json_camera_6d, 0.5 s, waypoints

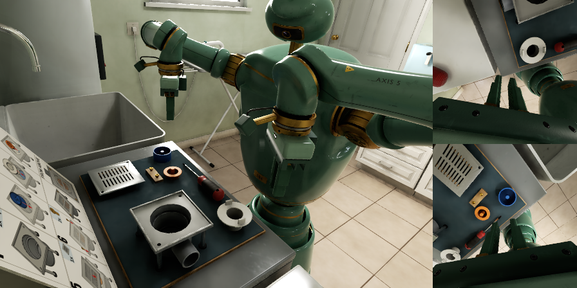R -135 -89 810, -8 87 49, -9 -49 87, 22. L 115 79 518, -8 87 48, -6 -48 87, 14. Base. Camera 499, 8 -87 -48
{"right": {"position": [-0.135, -0.089, 0.810], "rotation": [-0.993, -0.020, -0.119, -0.094, -0.491, 0.866], "gripper": 0.022}, "left": {"position": [0.115, 0.079, 0.518], "rotation": [-0.995, -0.036, -0.092, -0.063, -0.485, 0.872], "gripper": 0.014}, "base": [0.000, 0.000, 0.000]}

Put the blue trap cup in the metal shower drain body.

{"right": {"position": [-0.171, -0.033, 0.854], "rotation": [-0.876, -0.295, 0.381, 0.475, -0.391, 0.788], "gripper": 0.022}, "left": {"position": [0.107, 0.133, 0.527], "rotation": [-0.878, -0.285, 0.386, 0.473, -0.385, 0.792], "gripper": 0.006}, "base": [0.000, 0.000, 0.000]}
